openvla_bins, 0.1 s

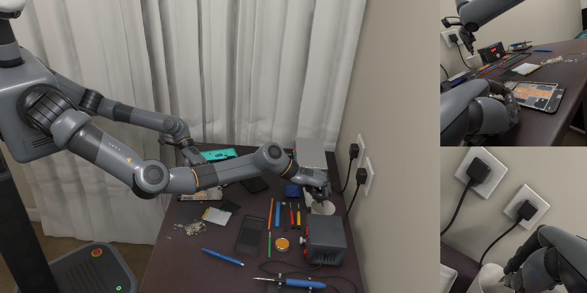R 311 159 1131, 37 82 45, 89 -18 -41, 0, tips 16 38 124, 24 50 125, 6 44 67, -13 41 60. L -98 137 1372, -4 98 19, -77 -15 62, 0, tips 36 -78 95, 29 -110 121, 6 -40 65, -13 -37 59. Camera 1620, 0 -82 -57

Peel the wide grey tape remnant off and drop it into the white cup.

128 128 128 128 128 128 0 128 125 128 128 131 127 128 128 129 128 128 129 128 128 128 128 128 128 0 128 128 128 128 128 128 128 128 128 128 128 128
